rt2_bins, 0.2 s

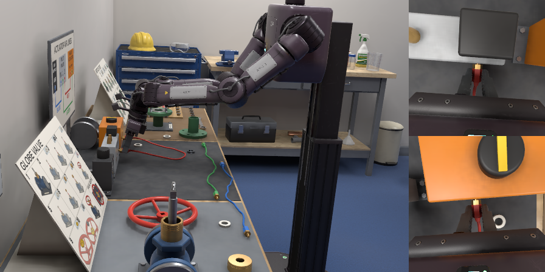R 655 -114 57, 30 0 -96, -1 -100 0, 17. L 657 51 57, 30 -1 -95, -2 -100 0, 17. Base. Camera 578 1831 627, -11 -95 -28, -99 10 5

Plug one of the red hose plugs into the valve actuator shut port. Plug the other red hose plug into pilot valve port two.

0 133 128 129 128 128 128 255 133 128 129 128 128 128 255 128 128 128
